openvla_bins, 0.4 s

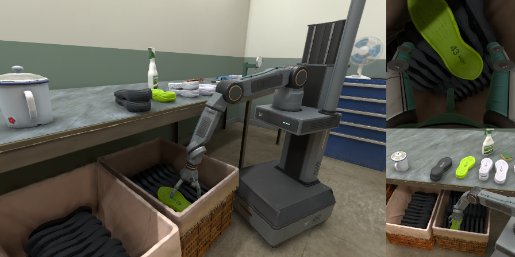R -46 327 1016, -24 90 37, -93 -32 18, 142, tips 0 -82 147, 71 41 147, -71 41 146. Camera 979, 3 -94 -33

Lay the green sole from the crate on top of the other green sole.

127 153 136 128 128 128 255 128 128 128 128 128 128 128 128 128
